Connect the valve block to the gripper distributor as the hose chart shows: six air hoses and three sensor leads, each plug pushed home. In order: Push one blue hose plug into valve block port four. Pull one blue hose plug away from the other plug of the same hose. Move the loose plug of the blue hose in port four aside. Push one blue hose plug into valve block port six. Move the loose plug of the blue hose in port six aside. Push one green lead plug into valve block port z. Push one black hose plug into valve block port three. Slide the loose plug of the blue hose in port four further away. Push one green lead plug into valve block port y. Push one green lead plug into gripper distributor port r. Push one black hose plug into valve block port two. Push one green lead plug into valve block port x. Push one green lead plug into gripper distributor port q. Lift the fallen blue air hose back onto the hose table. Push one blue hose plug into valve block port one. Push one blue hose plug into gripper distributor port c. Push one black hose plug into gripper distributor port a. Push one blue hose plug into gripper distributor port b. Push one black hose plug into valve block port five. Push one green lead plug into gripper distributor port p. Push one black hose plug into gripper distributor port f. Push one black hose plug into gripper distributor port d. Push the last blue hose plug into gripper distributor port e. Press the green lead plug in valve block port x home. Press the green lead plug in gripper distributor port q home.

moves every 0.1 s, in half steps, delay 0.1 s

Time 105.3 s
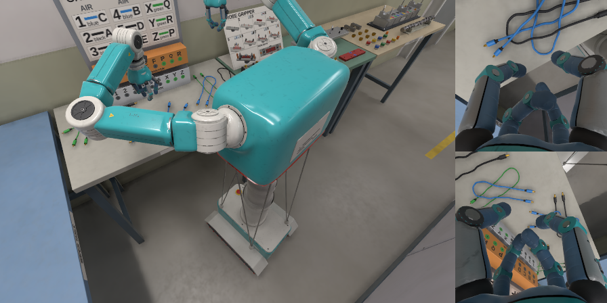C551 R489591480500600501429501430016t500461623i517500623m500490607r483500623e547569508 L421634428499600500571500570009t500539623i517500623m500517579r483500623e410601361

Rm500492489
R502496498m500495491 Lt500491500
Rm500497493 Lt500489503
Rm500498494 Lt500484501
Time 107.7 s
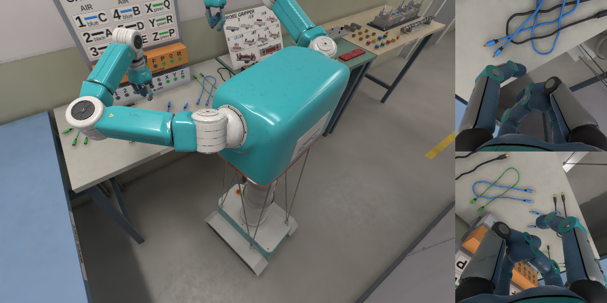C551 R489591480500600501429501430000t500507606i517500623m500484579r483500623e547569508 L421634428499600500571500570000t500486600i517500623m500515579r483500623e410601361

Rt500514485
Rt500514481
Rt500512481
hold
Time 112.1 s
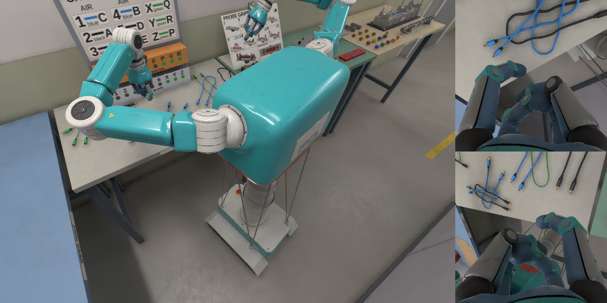C551 R525615513454587484586538466000t500514600i517500623m500485578r483500623e621581515 L421634428499600500571500570000t500486600i517500623m500515578r483500623e410601361

R568518547522516470500
R561512539518514475500
R552508530514512479500
R542504523511510483500
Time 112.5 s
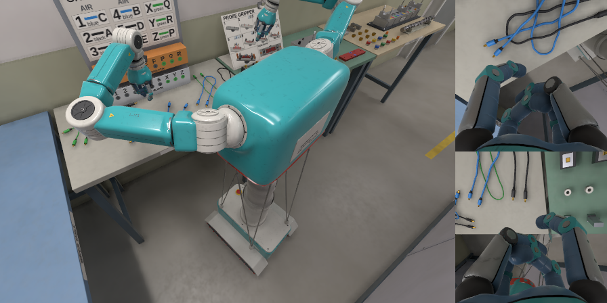C551 R540620523473596502589525461000t500514599i517500623m500485578r483500623e625579512 L421634428499600500571500570000t500486599i517500623m500515578r483500623e410601361

R529500516509508487500
R517498509
R506498502502502498500
R502498500
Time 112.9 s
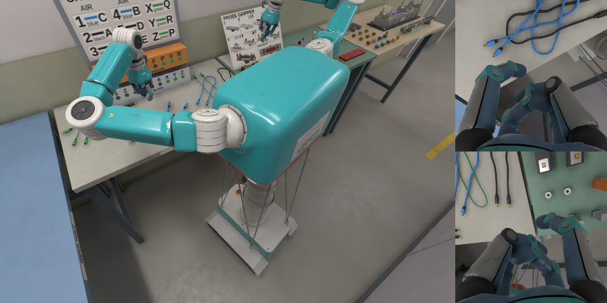C551 R545620527481598509588521458000t500515599i517500623m500485578r483500623e627579511 L421634428499600500571500570000t500486600i517500623m500515578r483500623e410601361

hold
hold
L503512514504490496500e500500502
L504528530509478491500e500504504
L508546548517466487500e500520506
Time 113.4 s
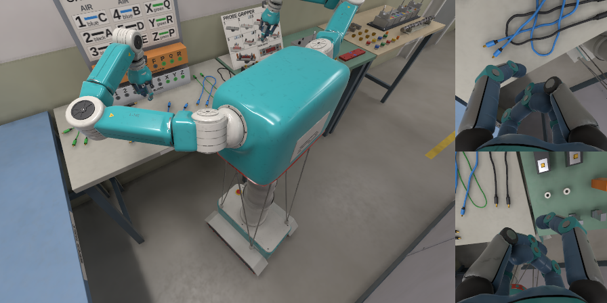C551 R545620527481598509588521458000t500514600i517500623m500485577r483500623e627579511 L421636431502600502567497574000t500486599i517500623m500515578r483500623e410602361

L509560562523458484500
L511566569527454484500
L512566571529450486500
L514570571529450490500
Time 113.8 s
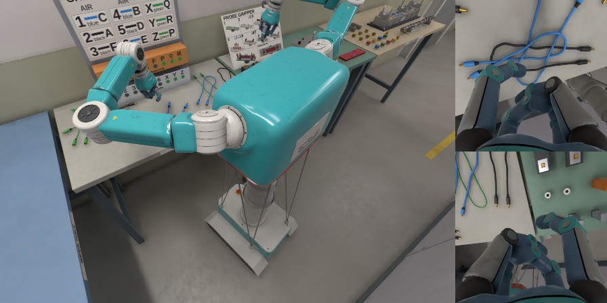C551 R545620527481598509588521458000t500514599i517500623m500485578r483500623e627579511 L423648443509598518544480587000t500486599i517500623m500515578r483500623e410609363

L514572571529450492500
L513572567530454496500
L513574561526460498500
L510570547518474501500
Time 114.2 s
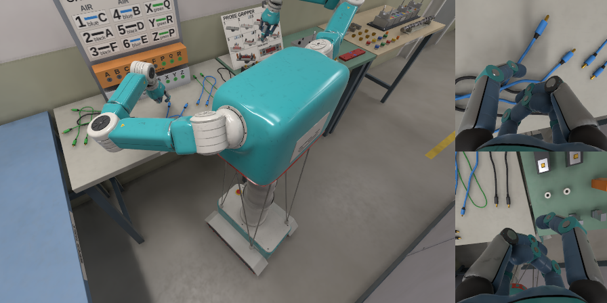C551 R545620527481598509588521458000t500514600i517500623m500485577r483500623e627579511 L425666461503590544505456590000t500486599i517500623m500515577r483500623e414625368

L504564532510486501500
L501548518506494502500
R502498498 L501532510
L502514504
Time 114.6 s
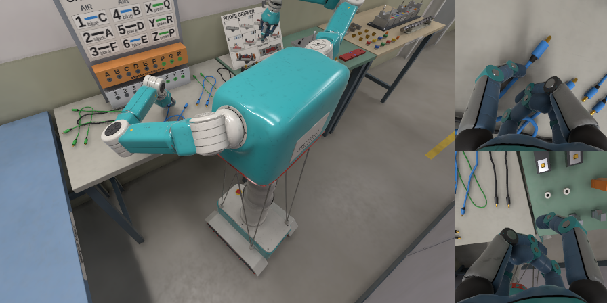C551 R545620527481598509588521458000t500514599i517500623m500485577r483500623e627579511 L426678467498587550496450587000t500486599i517500623m500515578r483500623e416632370

hold
hold
hold
L500498500
L498502504
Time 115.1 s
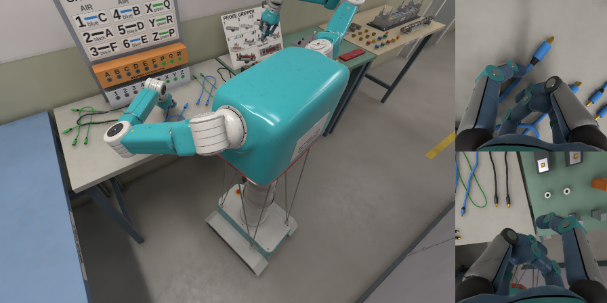C551 R545621527481598509588521458000t500515599i517500623m500485577r483500623e627579511 L426680468498587550497450586000t500486600i517500623m500515577r483500623e417633370

L499504508500498500500
L499502510
L499502508500498500500
L499502508
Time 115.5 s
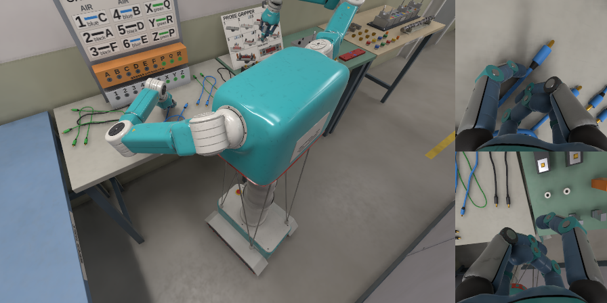C551 R545621527481598509588521458000t500514600i517500623m500485577r483500623e627579511 L425681470497587550496450586000t500486599i517500623m500515577r483500623e418633372

L499504508
L499504508500498500500
L501504508
L500506506
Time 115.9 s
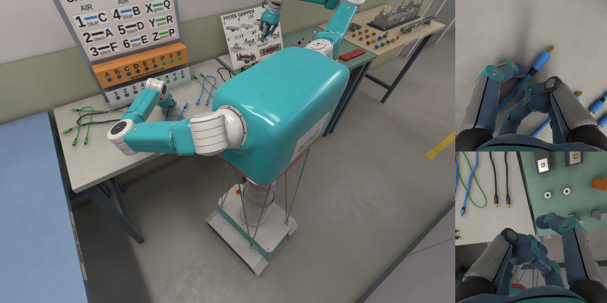C551 R545621527481598509588521458000t500515599i517500623m500485577r483500623e627579511 L425682472497587550495450586000t500486600i517500623m500515577r483500623e419634374

L500506506
L500506506
L500506504
L502508502
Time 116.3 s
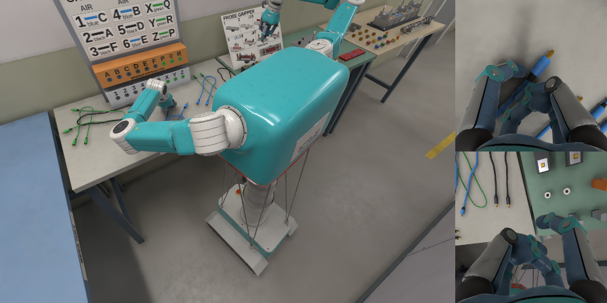C551 R545621527481598509588521458000t500514600i517500623m500485577r483500623e627579511 L424684473497587550494450586000t500486599i517500623m500515577r483500623e420635376

L504510502
L500496498
Li500500501r499500501
Li500500502
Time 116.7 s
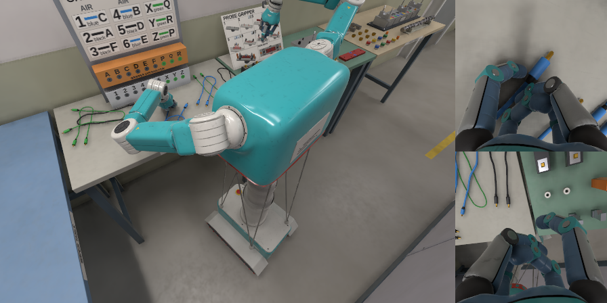C551 R545621527481598509588521458000t500515598i517500623m500485577r483500623e627579511 L424685474497587550495450586000t500485599i517500623m500515577r484500623e420635376

Li500500501
hold
Li500500499
L500502500i500500498
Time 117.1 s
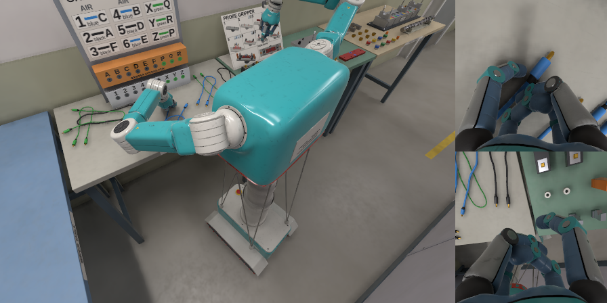C551 R545621527481598509588521458000t500515599i517500623m500485577r483500623e627579511 L424685474497587550495450586000t500486600i516500624m500515577r483500624e420635376

L500508500i501500498
L502512498r501500500
L500512498i501500501
Li500500501r498500501
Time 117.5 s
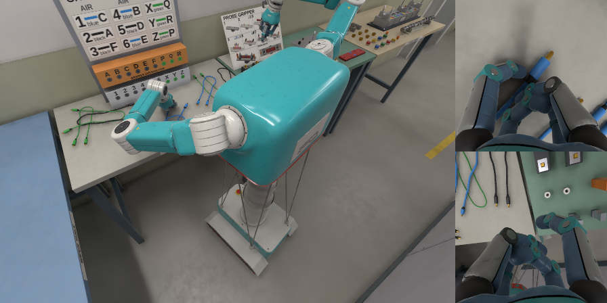C551 R546620527481598509588521458000t500514599i517500623m500485577r483500623e627579511 L425685474497586551495449586000t500486599i517500622m500515577r485500622e420635376

Li499500502r496500502
Li498500502r495500503
Li493500500r507500500
Li491500498r510500498
Li490500497
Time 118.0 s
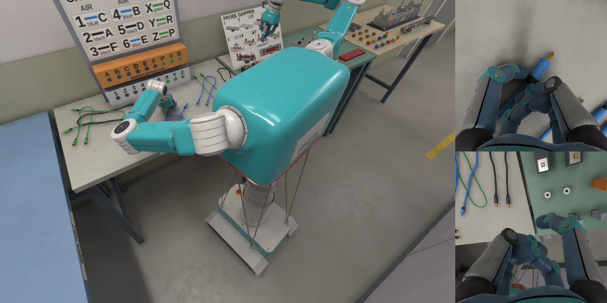C551 R545620527481598509588521458000t500515599i517500623m500485577r483500623e627579511 L425685474497586551495449586000t500486600i512500623m500515577r485500623e420635376

Li496500499r502500500
Li500500501r497500502
Li502499502r495500503
Li504499502r493499503
hold
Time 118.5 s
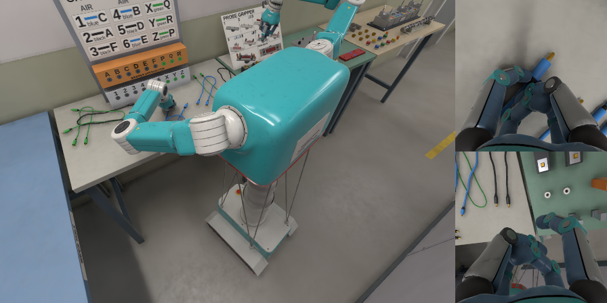C551 R545620527481598509588521458000t500514599i517500623m500485577r483500623e627579511 L425685474497586551495449586000t500485599i508500622m500515577r489500622e420635376

hold
hold
Li487500492r512500495
Li486500491r514500492
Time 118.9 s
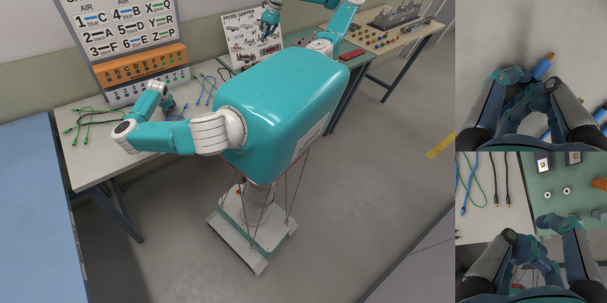C551 R545620527481598509588521458000t500515599i517500623m500485577r483500623e627579511 L425685474497586551495449586000t500485599i508500622m500515577r489500622e420635376

hold
Lt500491486i488500492r512500493
hold
Li488500493
Lr511500494
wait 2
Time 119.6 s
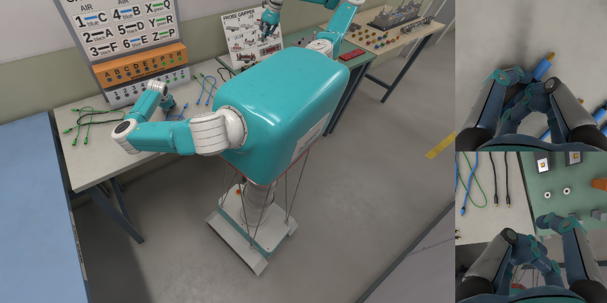C551 R545620527481598509588521458000t500515598i517500623m500485577r483500623e627579511 L425685474497586551495449586000t500485599i507500621m500515577r490500621e420635376

L498496496t500491486
L498482496r510499494
L498458498504500500500
L500438498510500501500r511499494
L502428498512500501500r511499494
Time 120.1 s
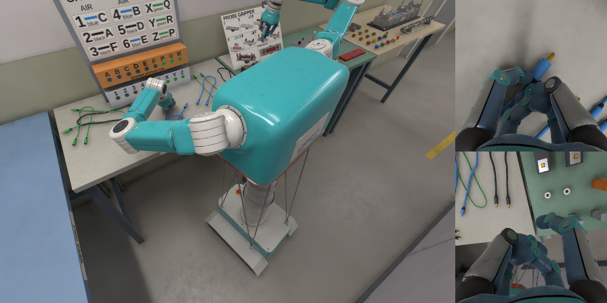C551 R545621527481598509588521458000t500515599i517500623m500485577r483500623e627579511 L424680474497585552494448585000t500485599i507500621m500515577r490500621e418633374

L500424498510498501500r511499494
L500422500512494501500t500492487
L496418500514490501500
L486422499510476501500
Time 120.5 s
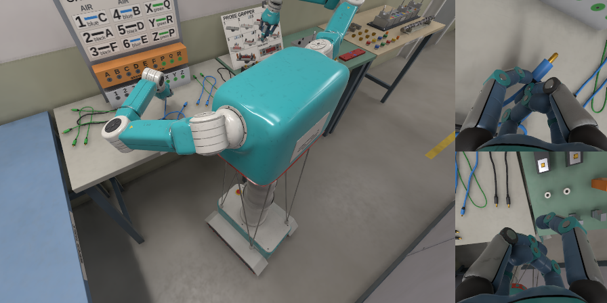C551 R545621527481598509588521458000t500515599i517500623m500485577r483500623e627579511 L424664474494580559493440580000t500485598i507500621m500515577r490500621e415627371

L472432498506462502500
L454458500504456502500t500491486
L438486499502456502500
L432518503502462502500t500491487
